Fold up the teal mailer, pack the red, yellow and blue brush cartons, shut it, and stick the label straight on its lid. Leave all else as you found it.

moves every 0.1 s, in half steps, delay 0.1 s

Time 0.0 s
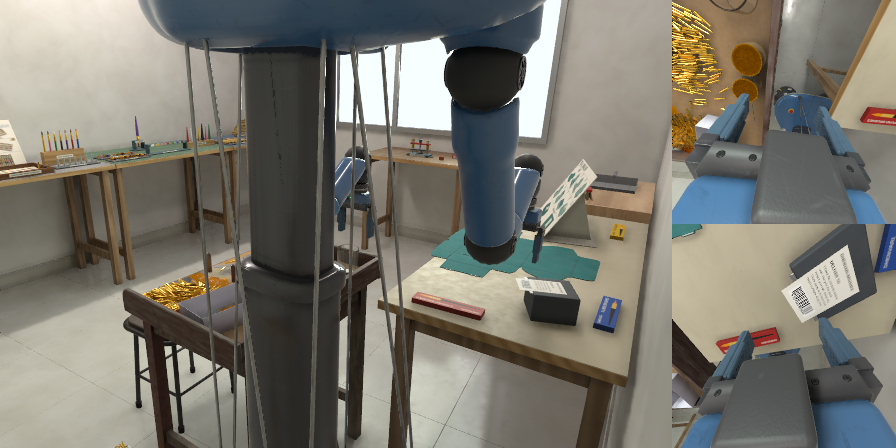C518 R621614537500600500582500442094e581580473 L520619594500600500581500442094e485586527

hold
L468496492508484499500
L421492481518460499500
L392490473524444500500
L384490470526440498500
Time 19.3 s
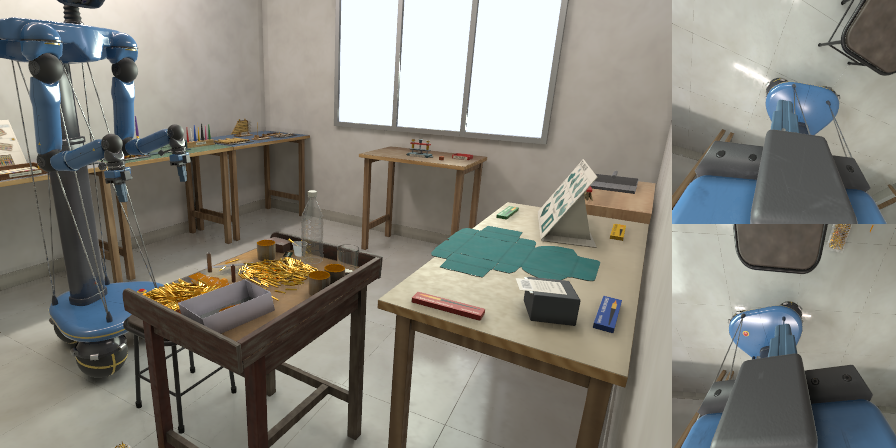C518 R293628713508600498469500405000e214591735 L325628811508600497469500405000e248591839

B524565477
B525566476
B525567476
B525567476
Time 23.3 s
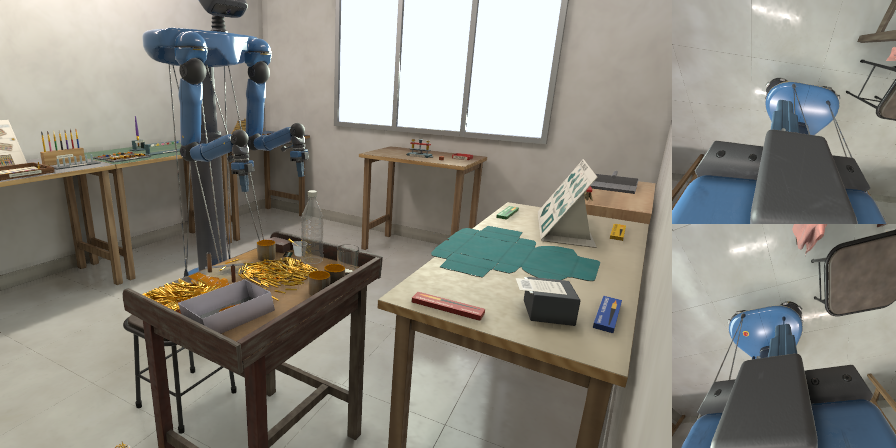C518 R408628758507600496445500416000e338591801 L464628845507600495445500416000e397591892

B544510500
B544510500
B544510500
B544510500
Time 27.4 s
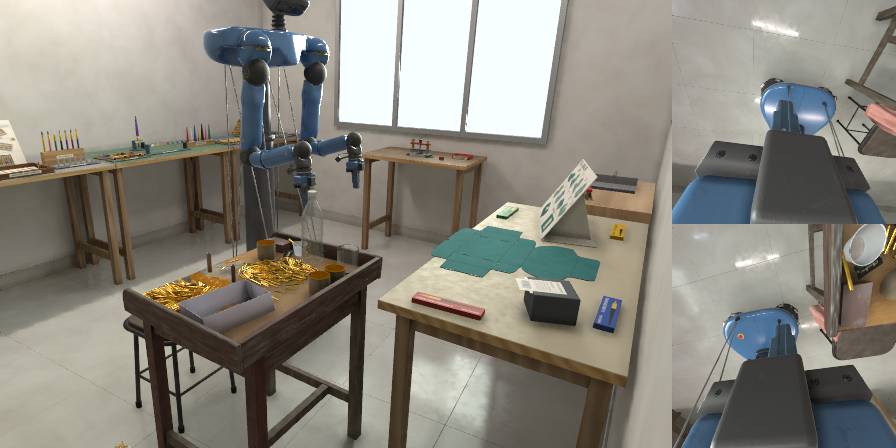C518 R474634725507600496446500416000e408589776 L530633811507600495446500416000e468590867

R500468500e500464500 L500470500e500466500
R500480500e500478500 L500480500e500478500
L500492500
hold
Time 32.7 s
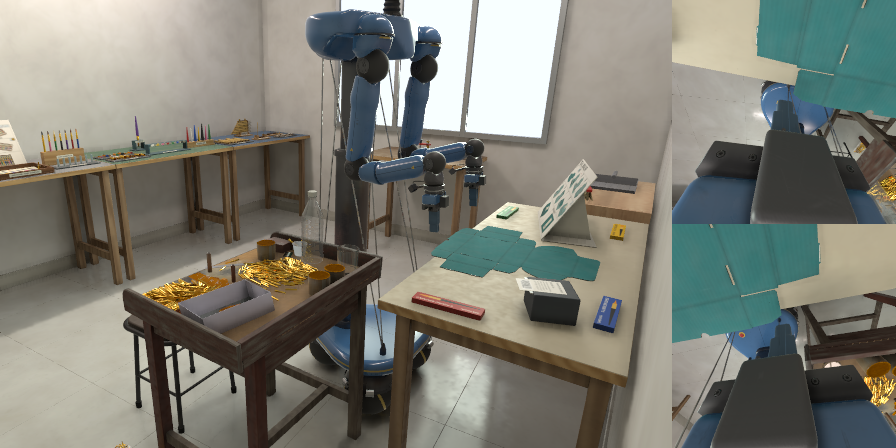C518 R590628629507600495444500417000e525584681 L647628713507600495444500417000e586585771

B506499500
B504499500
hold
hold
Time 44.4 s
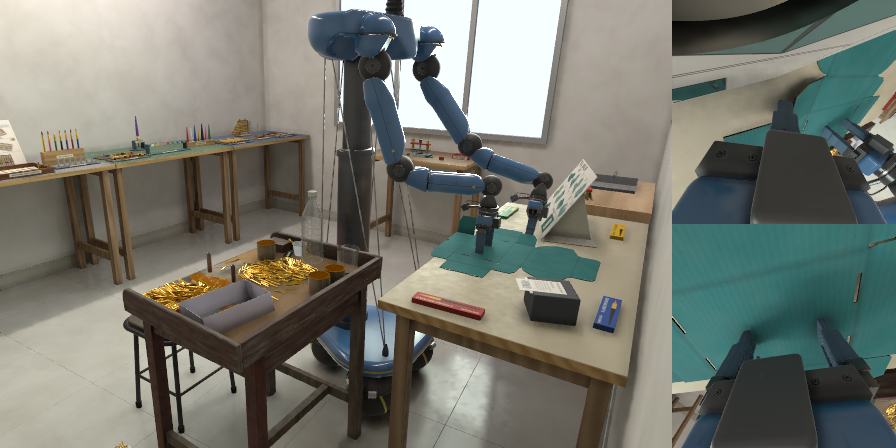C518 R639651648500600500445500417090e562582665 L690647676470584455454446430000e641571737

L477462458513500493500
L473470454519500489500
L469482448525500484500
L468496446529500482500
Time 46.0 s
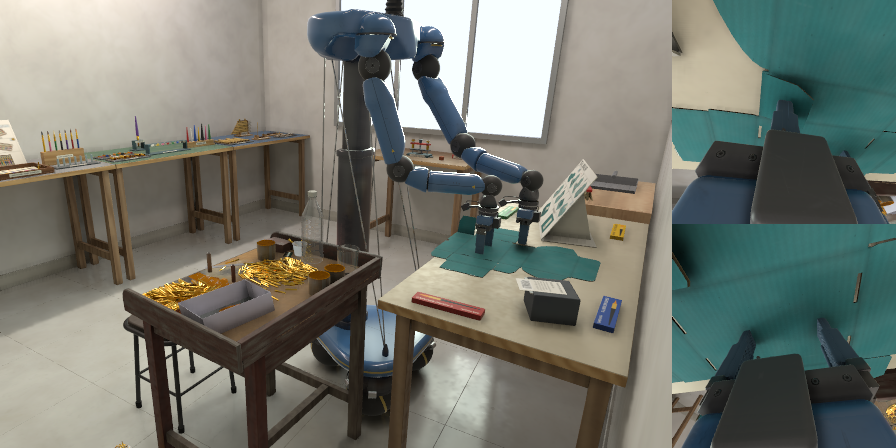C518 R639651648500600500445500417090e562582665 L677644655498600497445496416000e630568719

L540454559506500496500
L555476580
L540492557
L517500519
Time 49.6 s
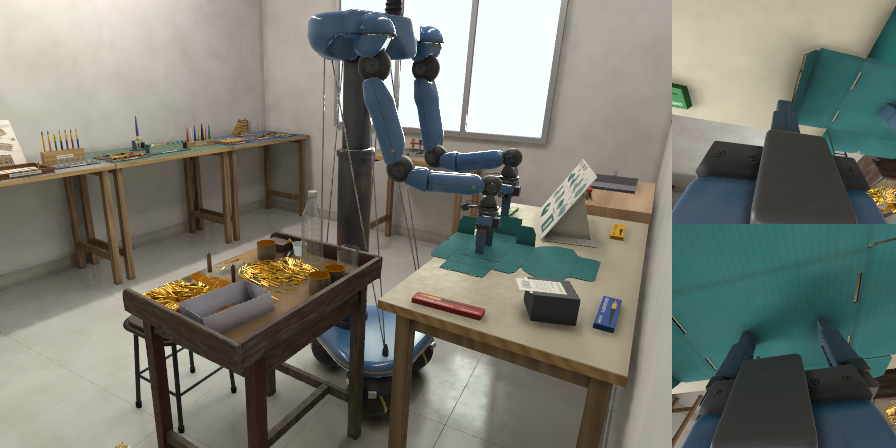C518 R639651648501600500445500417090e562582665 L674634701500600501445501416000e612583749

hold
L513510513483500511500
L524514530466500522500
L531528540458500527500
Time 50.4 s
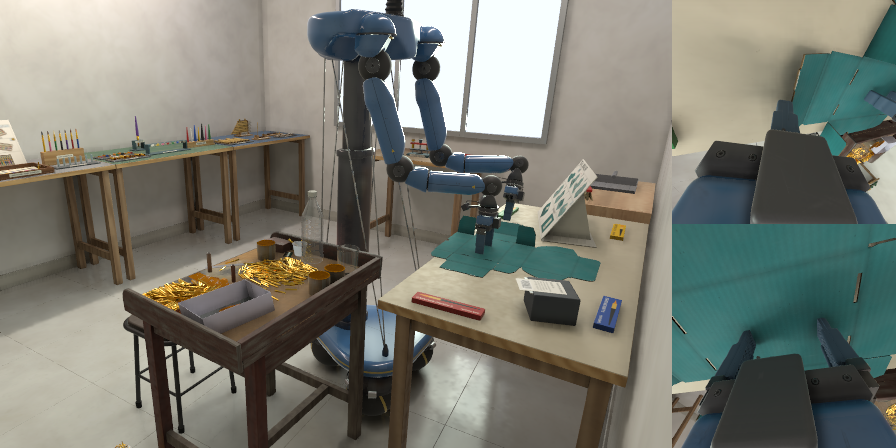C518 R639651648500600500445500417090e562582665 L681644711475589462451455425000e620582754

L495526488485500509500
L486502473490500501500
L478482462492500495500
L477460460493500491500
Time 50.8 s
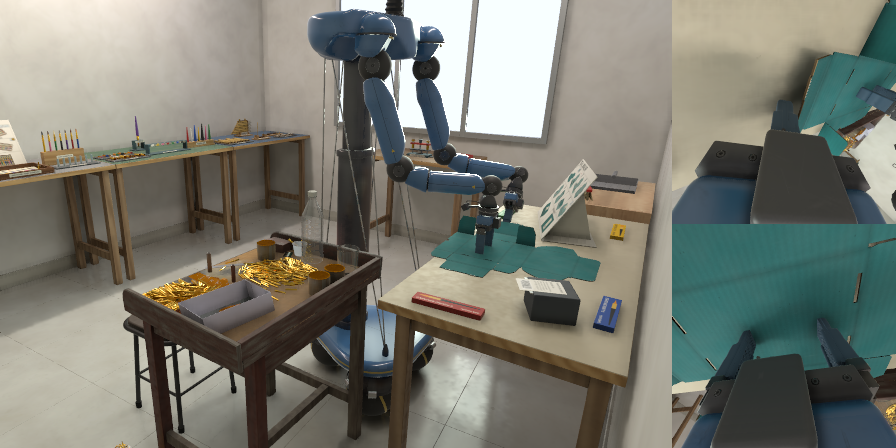C518 R639651648500600500445500417090e562582665 L678647707471583453453445431000e619582755

L477446462493500489500
L475442460495500486500
L473444454499498484500
L468448444505498484500
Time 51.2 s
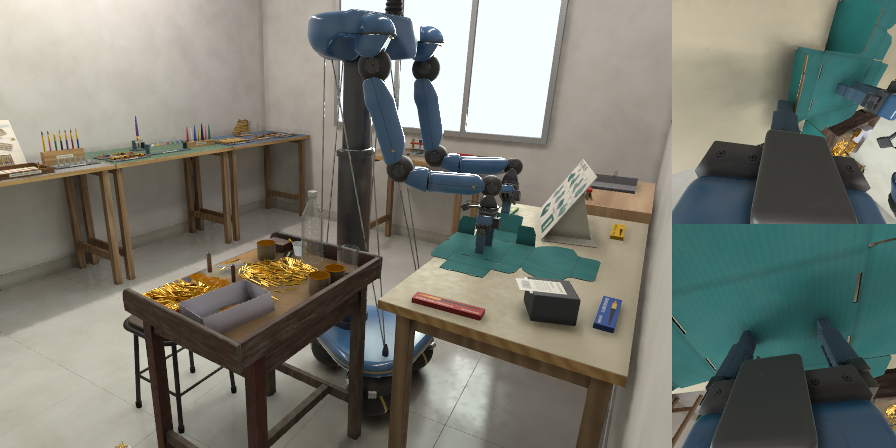C518 R639651648500600500445500417090e562582665 L673635699480584449448447433000e609585756

L464452437513498485500
L461462431519496483500
L457472427523496484500
L457488427527494484500
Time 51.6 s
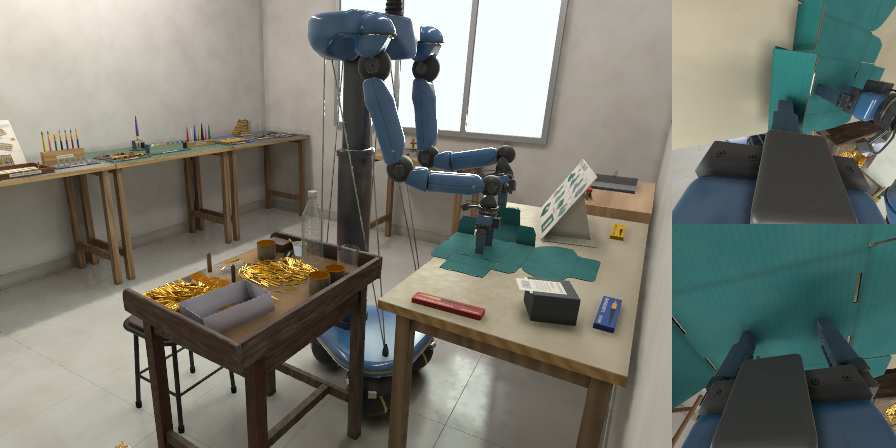C518 R639651648501600500445500417090e562582665 L664626685493591459444462426000e605585754

L464498437527494484500
L499492488
L535482544498500502500
L555486578492502505500
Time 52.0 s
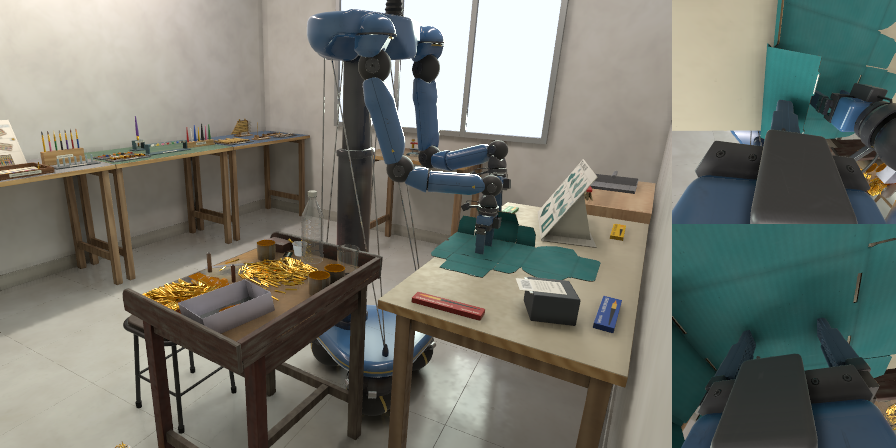C518 R639651648500600500445500417090e562582666 L660623678502596472443478420000e605585752

L560498586492502505500
L557506582
L549508572
L531508542
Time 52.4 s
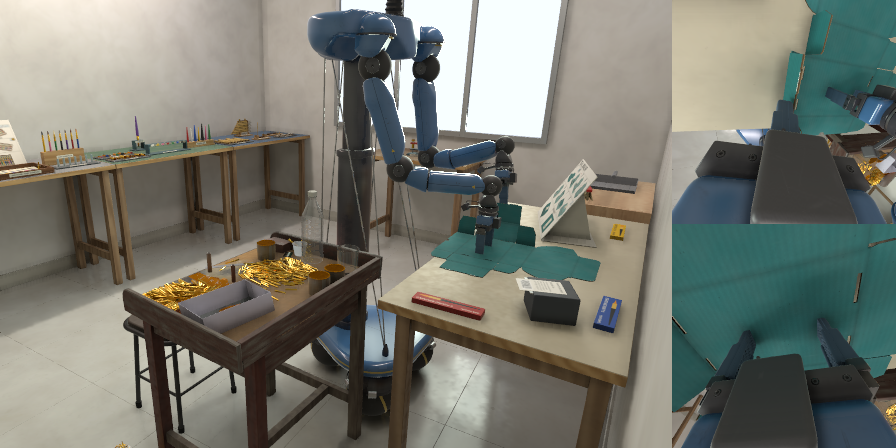C518 R639651648500600500445500417090e562582665 L671622697499595468443473422000e606585755

L513504513
hold
hold
hold
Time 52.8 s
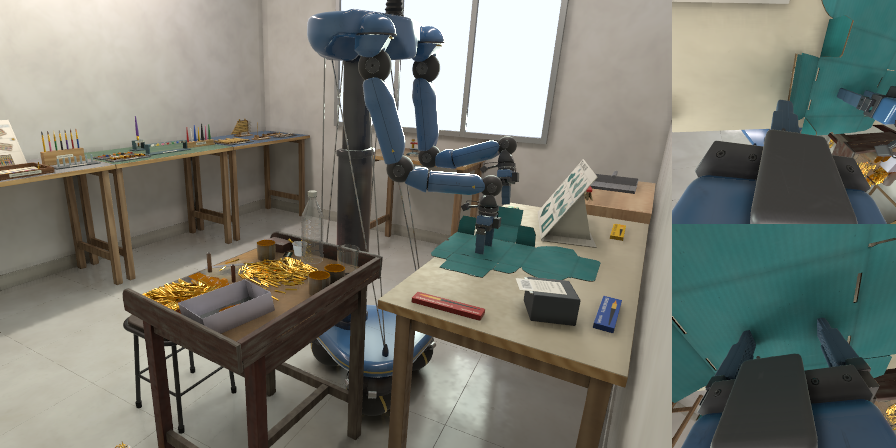C518 R639651648500600500445500417090e562582665 L674622700499595468443473422000e606585756

L502502498
R499498492500498502460 L489498479504500500540
R501458478500498502460 L470490446510500501540
R501432452500500500460 L453486421512500501540
R493440423500500498460 L446486414514498501540
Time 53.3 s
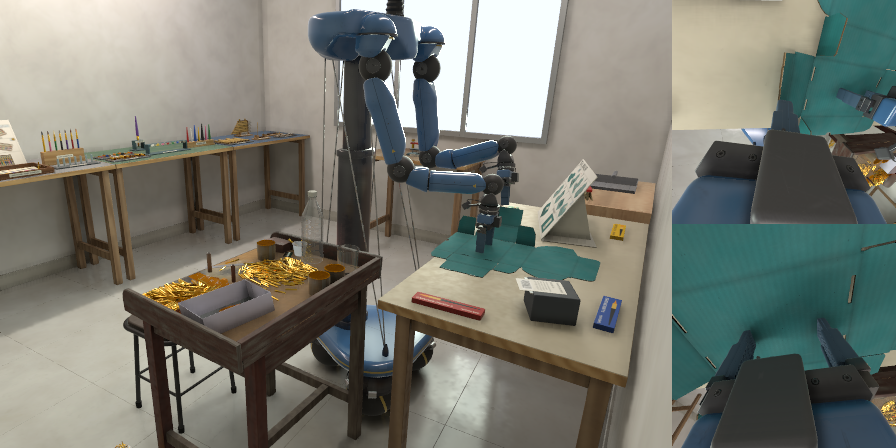C518 R640645645500600500445500416076e562581664 L670621693499596472443477421009e607585753

R486462407500500500460 L443498418514498499540
R485476399500500500460 L447516420514500499540
R485484399500500500460 L451536425514500501540
R485488397498500500460 L455550429512500501531
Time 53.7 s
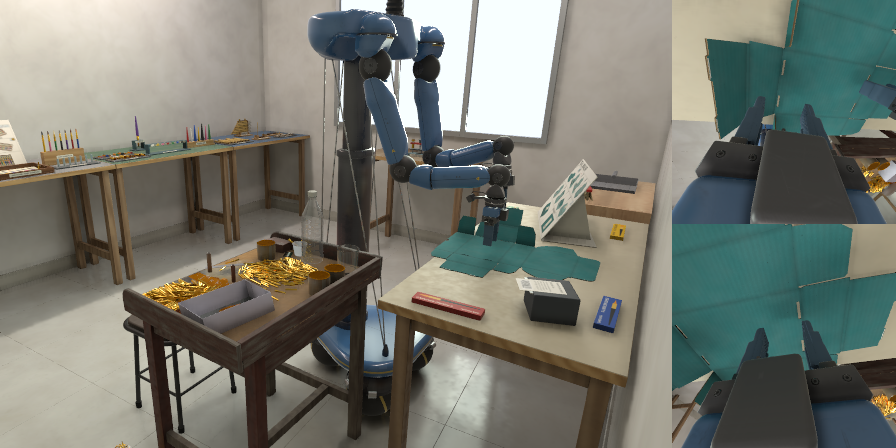C518 R636637624500600501445501416046e565580657 L658623674500599484444486418067e610583743

R487496399498500502461 L458560435512500501500
R493510401 L462568443514498501500
R502536412 L467578452514498499500
R511564429 L477588462512500499500
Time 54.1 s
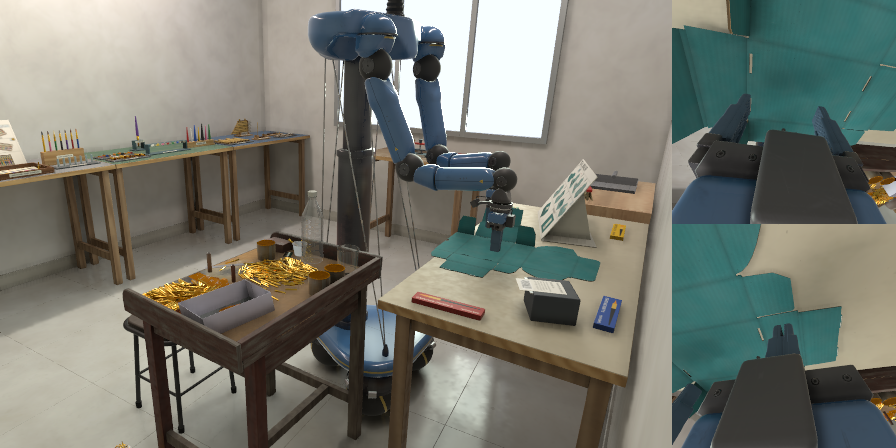C518 R634638602500600500445500416000e570575647 L649637661500600495445495417090e611580733

R513560453 L485576479508500501500
R509530481 L494548494
L500528500500500500500
L500522502
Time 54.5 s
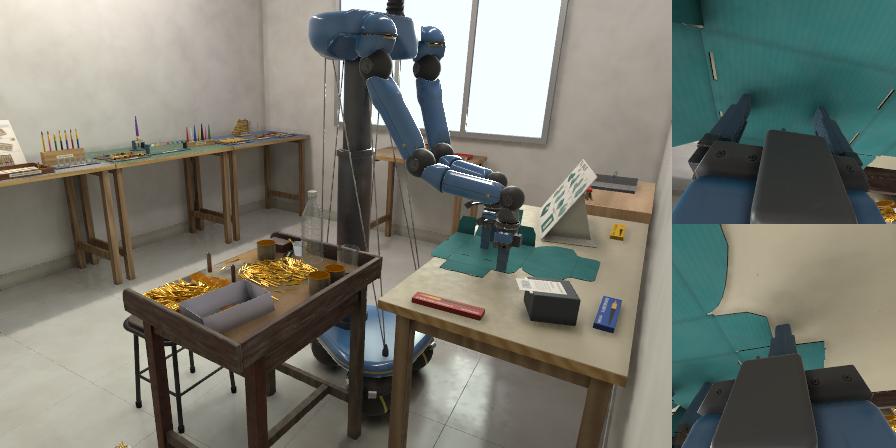C518 R636648593499600500445500416000e575571641 L646651656500600500445500416090e612578727

R498500504 L500522504
hold
hold
hold
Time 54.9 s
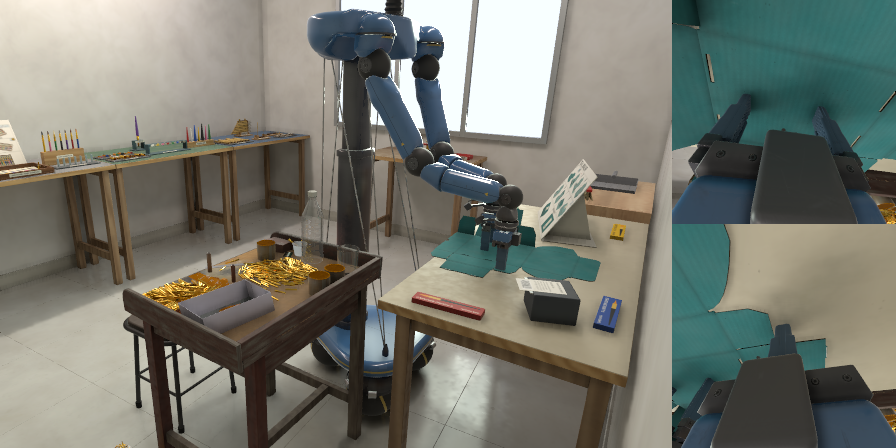C518 R636647594500600500445500416000e575571642 L646651656500600500445500416090e613577727

hold
hold
hold
R504502496
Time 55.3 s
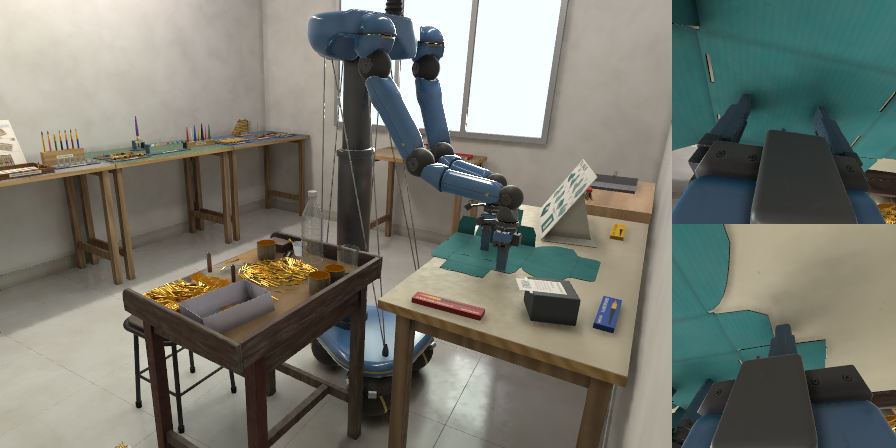C518 R636647594500600500445500416000e575571642 L646651656500600500445500416090e613577727

hold
hold
hold
R502510498
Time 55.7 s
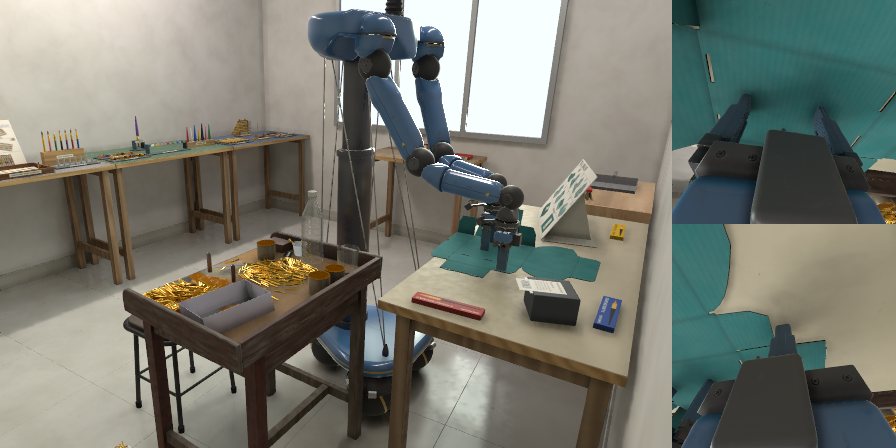C518 R636647594500600500445500416000e575571641 L646651656500600500445500416090e613577727

R502518498
R504522498
R506524502
R509516509
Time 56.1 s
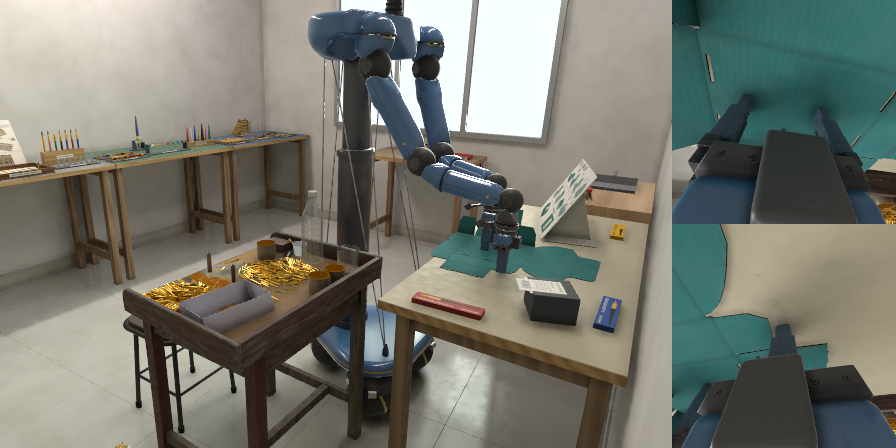C518 R636651594500600500445500417000e576570641 L646651656500600500445500416090e613577727

R513506513
R511502511
R506498504
R506486502
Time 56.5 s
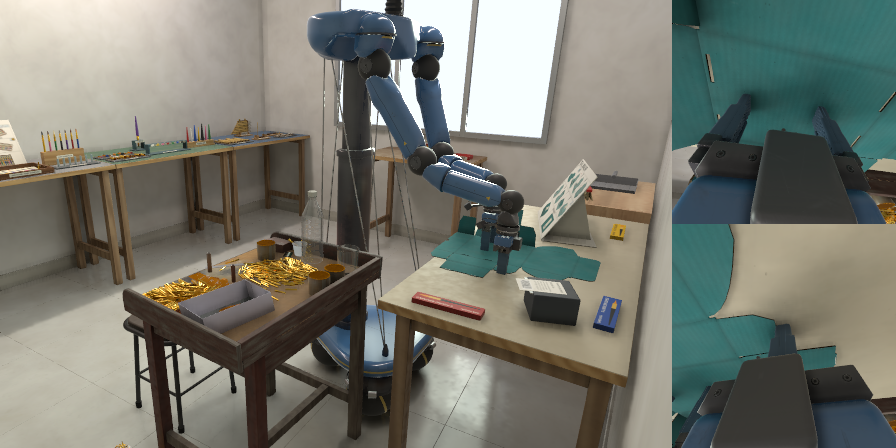C518 R638651596500600499445499417000e576571642 L646651656500600500445500416090e613577727

R508474505
R509464511502500498500
R513460515
R518462523
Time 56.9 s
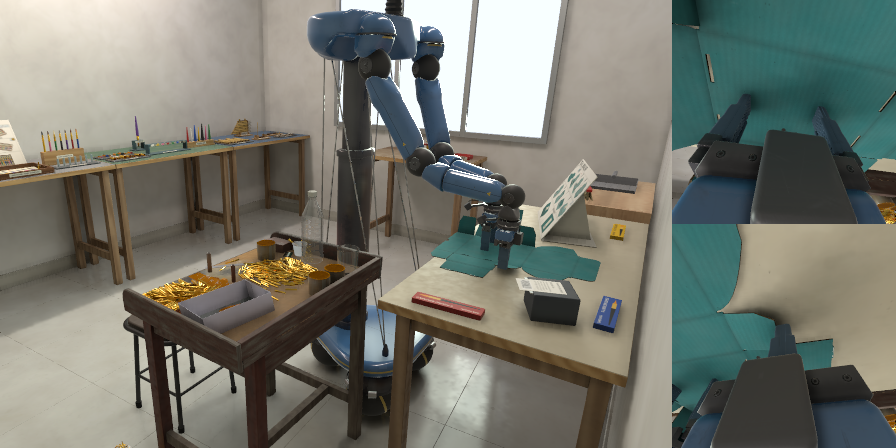C518 R638645597500600499445499417000e575572643 L646651656500600500445500416090e613577727

R518468523504500498500
R504490502521500487500
R488512475540500477500
R480534465546500471500
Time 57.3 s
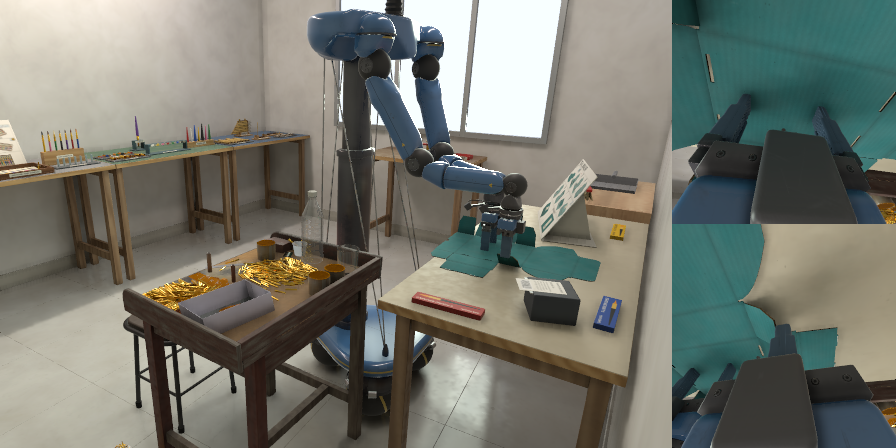C518 R639640599506599510445511417000e574571640 L646651656500600500445500416090e613577727

R486544469544500471500
R493538485536500476500
R502526496525500484500
R504524502519500487500
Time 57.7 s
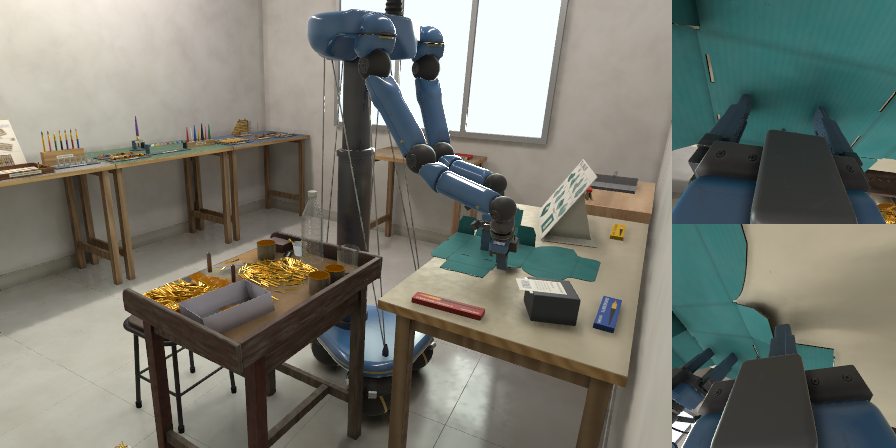C518 R637647594525589538451545426000e575563626 L646651656500600500445500416090e613577727

R507514509515500491500 L500522504
R515496519508500497500
R522478528
R524464534498500502500
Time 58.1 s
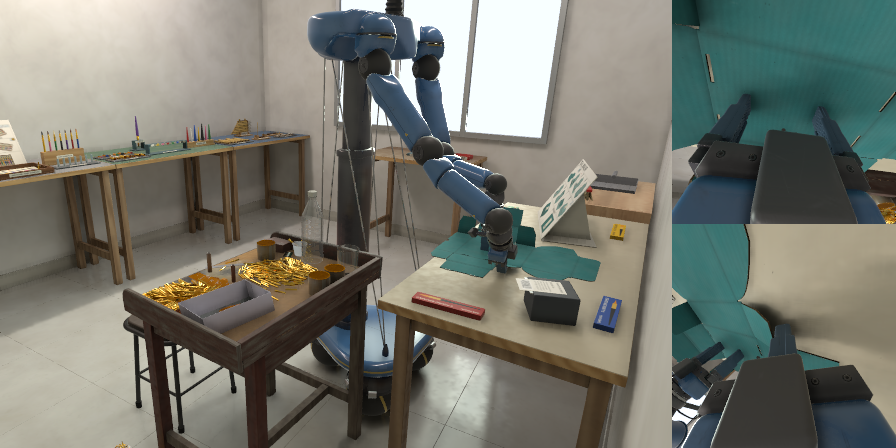C518 R639648597530584546454554430000e576563626 L646651656500600500445500416090e613577727

R523460538494502504500
R529464542485500509500
R533474546479500515500
R537486549475500518500
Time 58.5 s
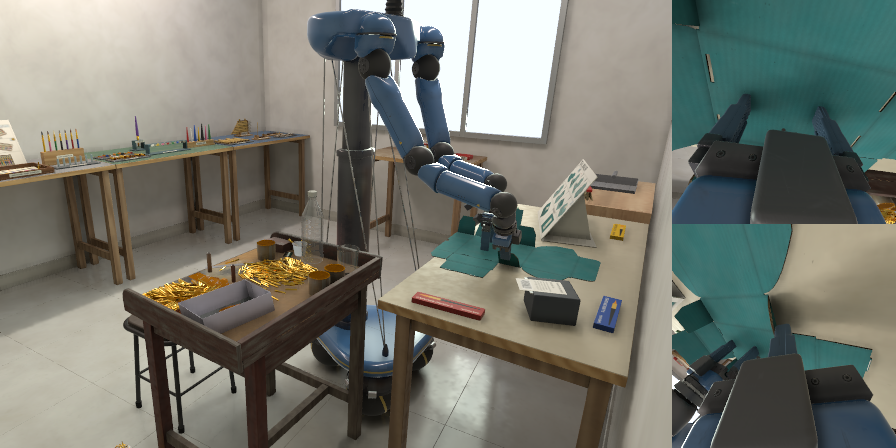C518 R644639606526589538452546426000e573571638 L646651656500600500445500416090e613577727

R535502548473500520500
R533518544471500520500
R529532538471500518500
R520542525477500516500
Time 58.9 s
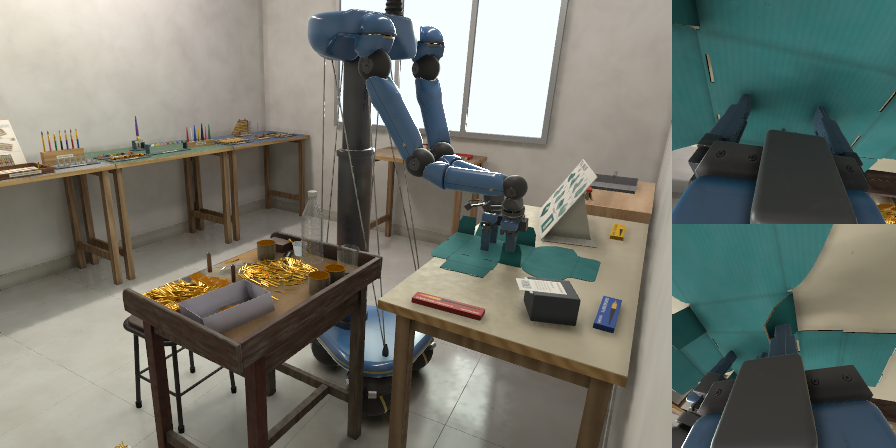C518 R651640617512598518446521418000e578572648 L646651656500600500445500416090e613577727

R513544513483500513500
R508540505487500507500
R504532500492500505500
R502522498
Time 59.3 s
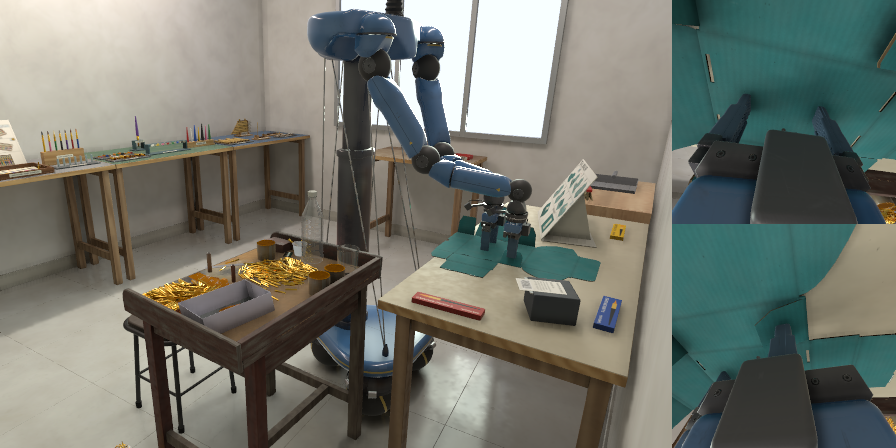C518 R654648620504600505445506417000e582570650 L646651656500600500445500416090e613577727

R502504498
R502478498
R499454492500500502500
R491440479494500504500
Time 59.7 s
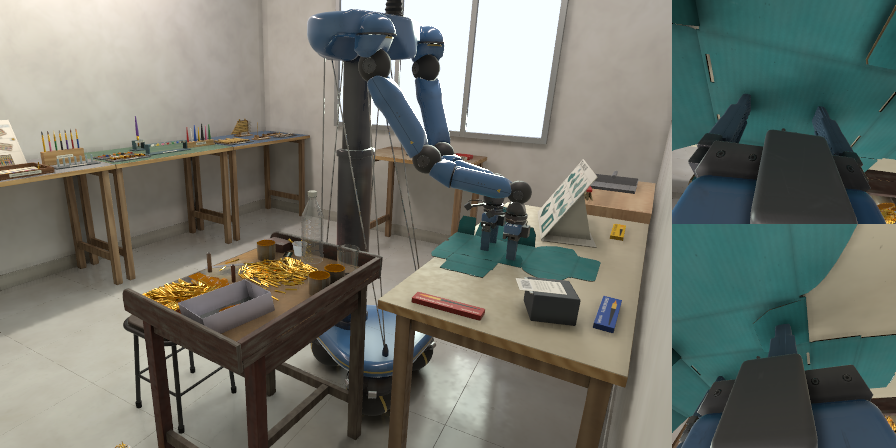C518 R653646620503600504445505417000e581571650 L646651656500600500445500416090e613577727

R477444460492500505500
R457462429
R453480421
R473496452
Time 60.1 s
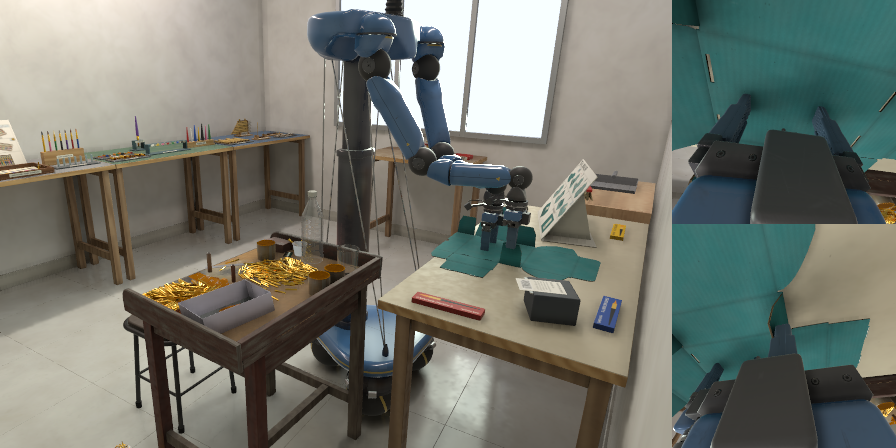C518 R646635609500600500445500417000e576573647 L646651656500600500445500416090e613577727

R495502486
R502502498
hold
hold
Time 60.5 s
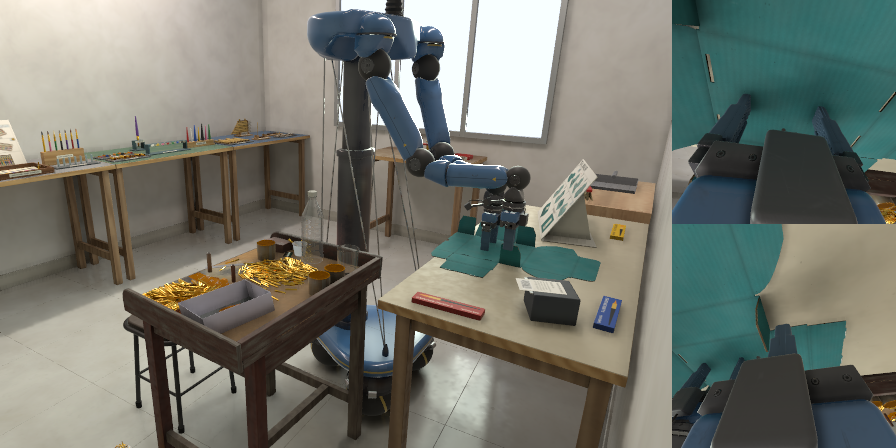C518 R644634606500600500445500416000e576573647 L646651656500600500445500416090e613577727

hold
R474502472
R446502446
R432506441
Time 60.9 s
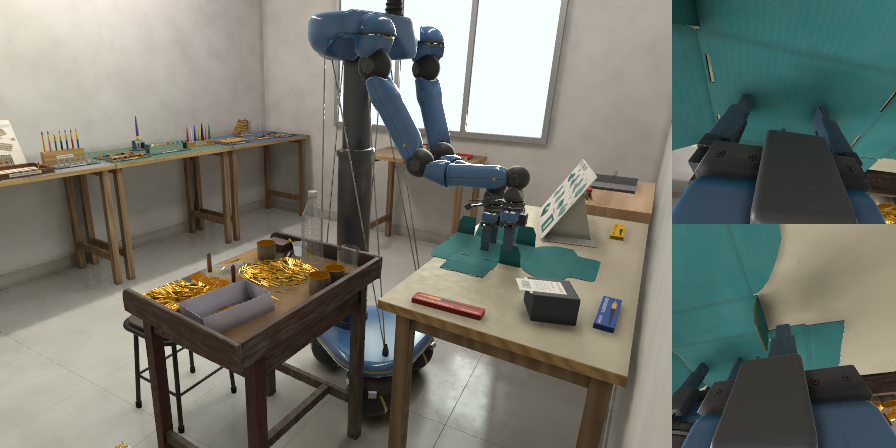C518 R640634602500600500445500416000e573574646 L646651656500600500445500416090e613577727

R429512449
R426524463
R423534479
R423542489
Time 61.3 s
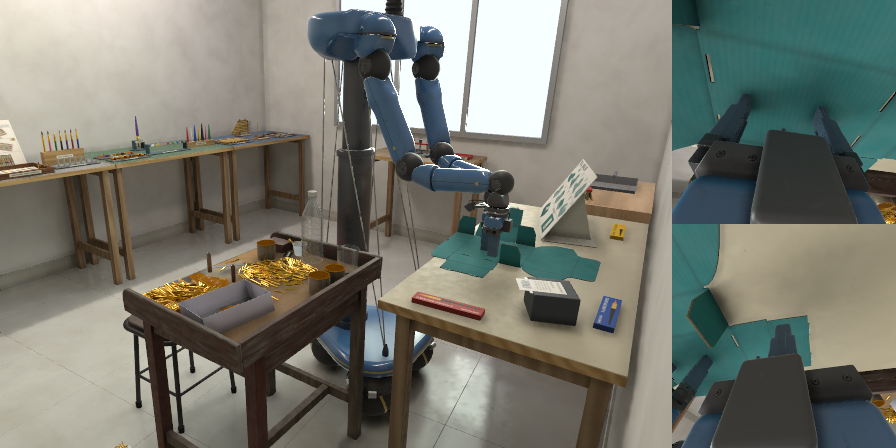C518 R623638592501600500445501416000e563578646 L646651656500600500445500416090e613577727

R424546495
R424546497
R430546499
R460538501
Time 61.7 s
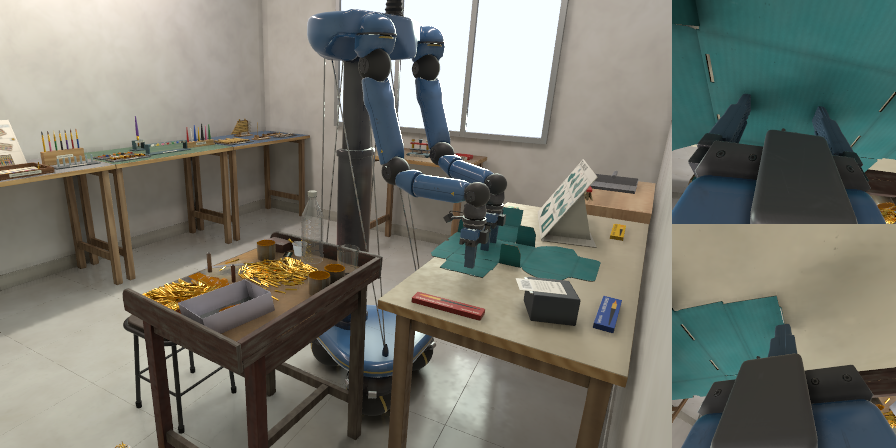C518 R606647592501600500445500416000e553582652 L646651656500600500445500416090e613577727

R490528503
R508516507
R513506513
R513502511
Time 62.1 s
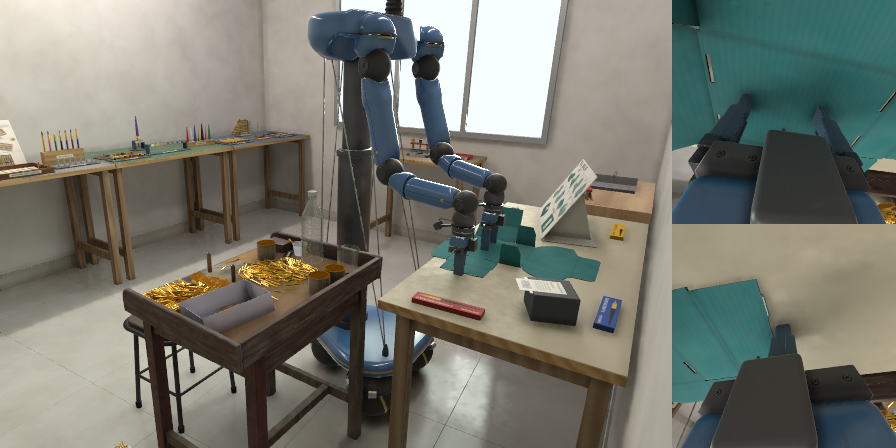C518 R603651593500600500445500416000e552582653 L646651656500600500445500416090e613577727

R508496505
R506484502
R508472505
R511464511
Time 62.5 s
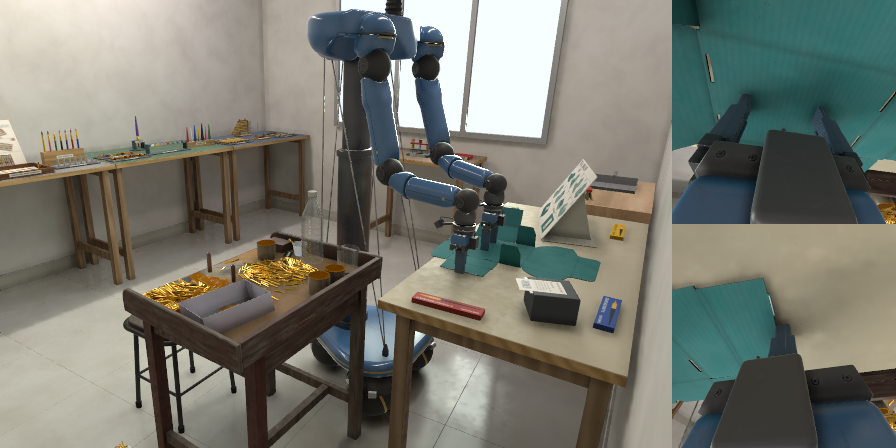C518 R603649594500600499445500416000e551583654 L646651656500600500445500416090e613577727

R515462515
R520462523
R524464530
R530468536
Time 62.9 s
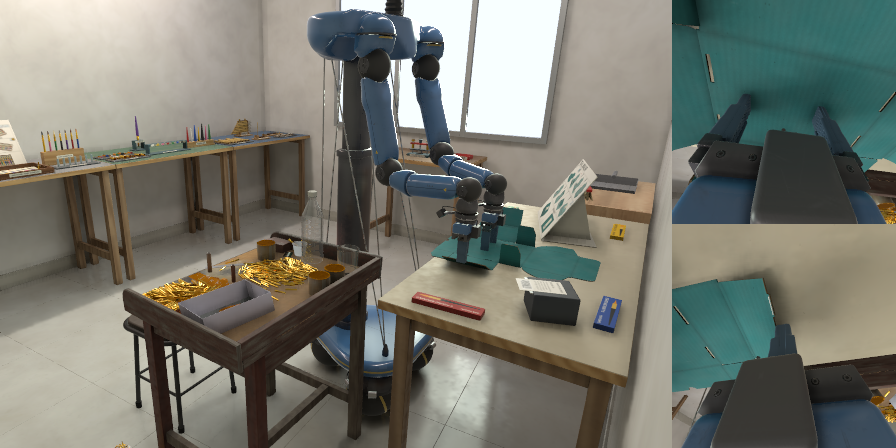C518 R606640597500600499445499417000e551583656 L646651656500600500445500416090e613577727

R529478538
R522492526
hold
hold
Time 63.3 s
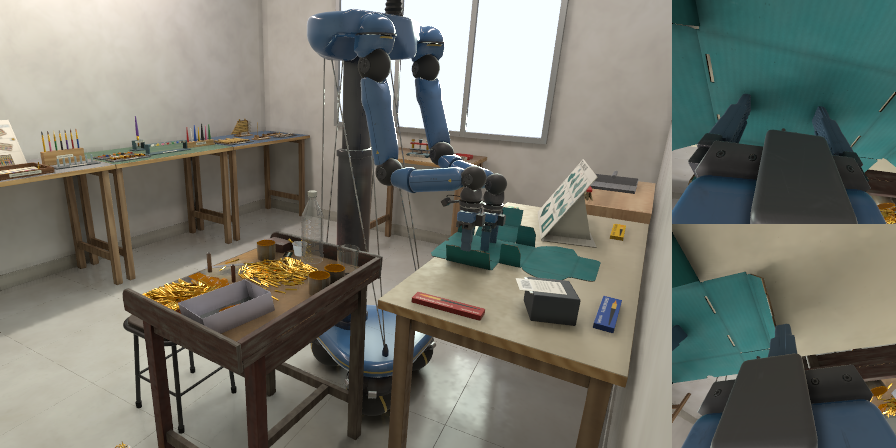C518 R610634603500600499445499416000e552583657 L646651656500600500445500416090e613577727

hold
R493508481517500489500
R482512465534500478500
R475528454542500473500
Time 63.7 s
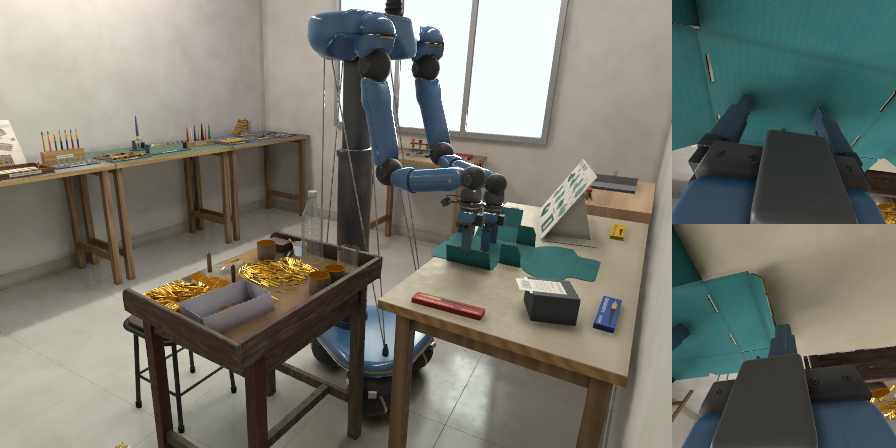C518 R608635601505600508445510417000e551582654 L646651656500600500445500416090e613577727

R475544454544500471500
R484550469540500475500
R495550486531500480500
R502540500523500486500
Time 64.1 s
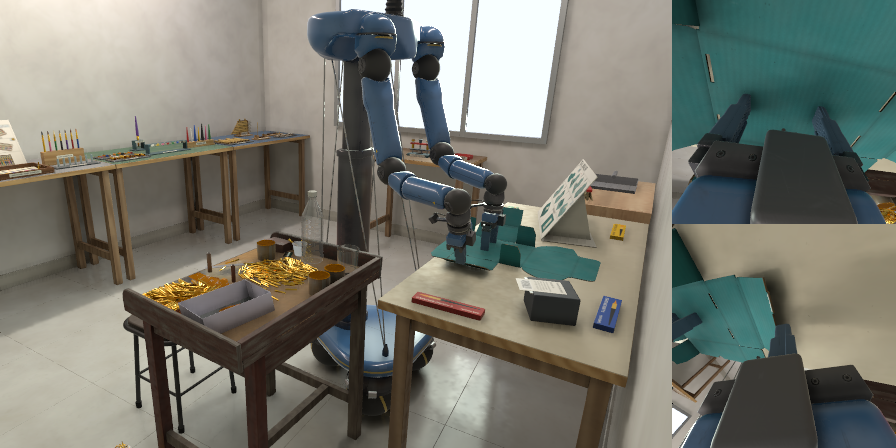C518 R604644594525589538451545425000e553578640 L646651656500600500445500416090e613577727

R509526509513502491500
R518504523505500492500
R526482534499500490500
R526460536497500490500
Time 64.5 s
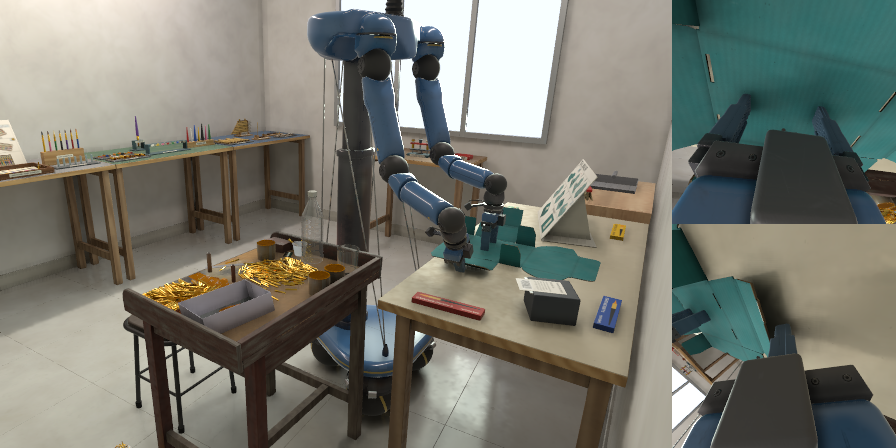C518 R606647597532583545455555430000e552579641 L646651656500600500445500416090e613577727

R526446536495500490500
R527442538491500491500
R531444544486500493500
R539448553482502499500
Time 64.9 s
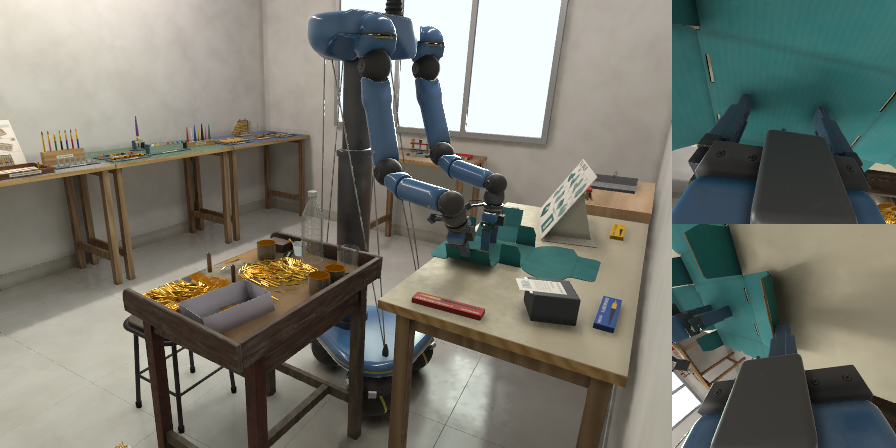C518 R611635606539584539459553426000e548583653 L646651656500600500445500416090e613577727

R542452559480504505500
R546462563477504510500
R550474568477504516500
R550488568475506518500
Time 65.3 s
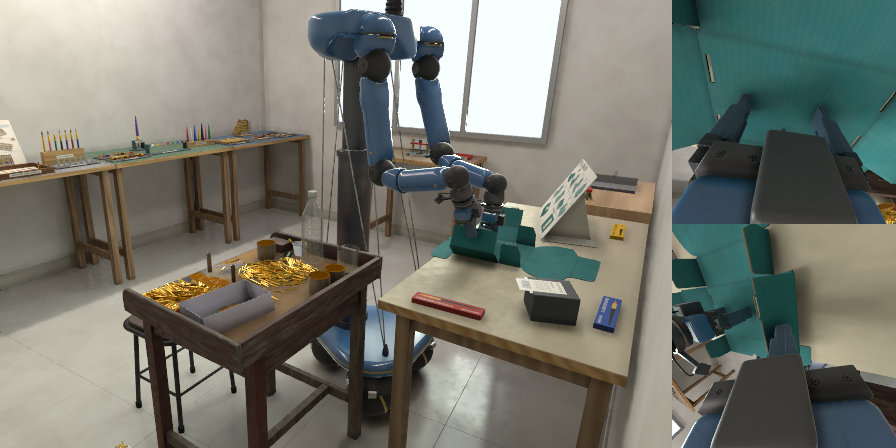C518 R620625619535591523455538419000e545585663 L646651656500600500445500416090e613577727

R542498557475506516500
R510494507
R473484450502500500500
R452488417508498495500
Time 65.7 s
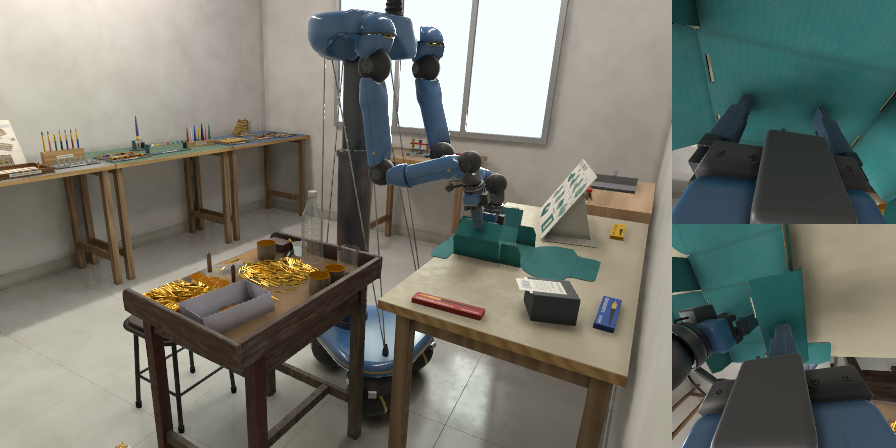C518 R625623626526596509449522417000e546585664 L646651656500600500445500416090e613577727

R444496408508498495500
R446504412
R455510425
R473508454
